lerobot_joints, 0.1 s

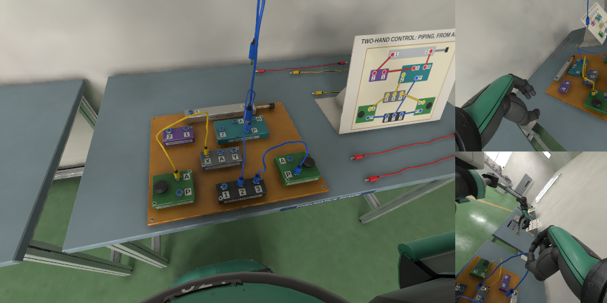R joints 98 56 -53 96 136 -79 -34, 414 -119 1293, 1 42 -91, 2 91 42, 0, tips 18 39 107, 19 52 108, 6 45 62, -10 43 56, -22 41 51. L joints 56 103 -39 117 128 -50 -19, 431 310 1134, 12 -28 -95, -81 52 -26, 31, tips 15 -24 124, 24 -70 126, 6 -70 126, -10 -40 66, -21 -39 60. Torso joints 273. Base. Head -11 49. Camera 116 -15 1318, 57 -13 -81, -20 -98 2
{"right_j1.pos": 97.7, "right_j2.pos": 55.7, "right_j3.pos": -52.7, "right_j4.pos": 96.3, "right_j5.pos": 136.3, "right_j6.pos": -79.1, "right_j7.pos": -34.1, "right_grip.pos": 0, "right_thumb_x.pos": 17.5, "right_thumb_y.pos": 39.2, "right_thumb_z.pos": 107.1, "right_index_x.pos": 19.0, "right_index_y.pos": 52.3, "right_index_z.pos": 108.4, "right_middle_x.pos": 6.3, "right_middle_y.pos": 45.0, "right_middle_z.pos": 62.3, "right_ring_x.pos": -10.1, "right_ring_y.pos": 43.5, "right_ring_z.pos": 55.7, "right_little_x.pos": -21.9, "right_little_y.pos": 41.4, "right_little_z.pos": 50.8, "left_j1.pos": 56.4, "left_j2.pos": 103.0, "left_j3.pos": -38.9, "left_j4.pos": 117.4, "left_j5.pos": 127.7, "left_j6.pos": -50.0, "left_j7.pos": -19.0, "left_grip.pos": 32, "left_thumb_x.pos": 15.0, "left_thumb_y.pos": -24.1, "left_thumb_z.pos": 124.2, "left_index_x.pos": 23.5, "left_index_y.pos": -69.7, "left_index_z.pos": 125.8, "left_middle_x.pos": 6.1, "left_middle_y.pos": -69.5, "left_middle_z.pos": 125.6, "left_ring_x.pos": -9.8, "left_ring_y.pos": -40.1, "left_ring_z.pos": 65.9, "left_little_x.pos": -21.4, "left_little_y.pos": -39.1, "left_little_z.pos": 59.6, "t1.pos": 273.5, "forward.pos": 0.0, "left.pos": 0.0, "turn_left.pos": 0.0, "pan.pos": -11.4, "tilt.pos": 48.8}

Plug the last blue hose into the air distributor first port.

{"right_j1.pos": 92.6, "right_j2.pos": 58.4, "right_j3.pos": -52.5, "right_j4.pos": 101.1, "right_j5.pos": 135.5, "right_j6.pos": -76.4, "right_j7.pos": -36.9, "right_grip.pos": 0, "right_thumb_x.pos": 18.2, "right_thumb_y.pos": 46.4, "right_thumb_z.pos": 103.2, "right_index_x.pos": 20.0, "right_index_y.pos": 45.7, "right_index_z.pos": 104.5, "right_middle_x.pos": 6.3, "right_middle_y.pos": 45.0, "right_middle_z.pos": 62.7, "right_ring_x.pos": -10.2, "right_ring_y.pos": 43.7, "right_ring_z.pos": 55.5, "right_little_x.pos": -21.1, "right_little_y.pos": 40.6, "right_little_z.pos": 51.5, "left_j1.pos": 56.5, "left_j2.pos": 103.0, "left_j3.pos": -38.9, "left_j4.pos": 117.4, "left_j5.pos": 127.8, "left_j6.pos": -49.9, "left_j7.pos": -19.1, "left_grip.pos": 32, "left_thumb_x.pos": 14.8, "left_thumb_y.pos": -23.9, "left_thumb_z.pos": 124.2, "left_index_x.pos": 23.9, "left_index_y.pos": -69.2, "left_index_z.pos": 125.5, "left_middle_x.pos": 6.1, "left_middle_y.pos": -69.6, "left_middle_z.pos": 125.2, "left_ring_x.pos": -9.8, "left_ring_y.pos": -40.1, "left_ring_z.pos": 65.8, "left_little_x.pos": -21.2, "left_little_y.pos": -39.1, "left_little_z.pos": 59.7, "t1.pos": 273.5, "forward.pos": 0.0, "left.pos": 0.0, "turn_left.pos": 0.0, "pan.pos": -11.3, "tilt.pos": 48.8}
